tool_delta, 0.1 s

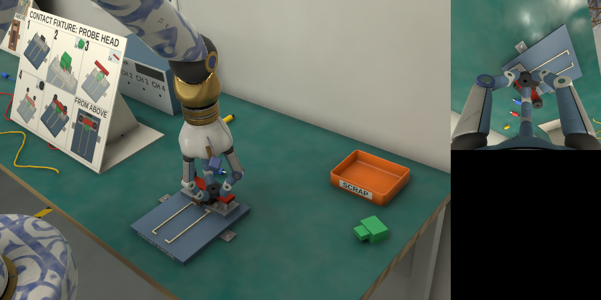R -83 564 703, 0 100 0, -95 0 30, 22, tips 0 -20 147, 15 10 147, -16 10 146. Base. Camera 651, -6 57 82, 99 11 0

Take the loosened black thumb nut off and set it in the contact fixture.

R510504504500500555485t500513494i484491491m514492493 B500500500
